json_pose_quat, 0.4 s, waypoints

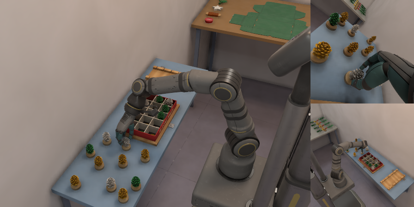R 469 140 47, 0 0 -100, 38 93 0, 19, tips 13 17 105, 13 61 106, 5 36 63. Base. Camera 13 876 966, 31 -69 -65, -91 -41 0
{"arm": {"position": [0.469, 0.140, 0.047], "rotation": [0.001, 0.193, 0.981, 0.000], "gripper": 0.019, "thumb": [0.013, 0.017, 0.105], "index": [0.013, 0.061, 0.106], "middle": [0.005, 0.036, 0.063]}, "base": [0.000, 0.000, 0.000]}

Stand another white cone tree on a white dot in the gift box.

{"arm": {"position": [0.468, 0.140, 0.044], "rotation": [0.001, 0.194, 0.981, 0.000], "gripper": 0.000, "thumb": [0.013, 0.023, 0.104], "index": [0.013, 0.055, 0.104]}}
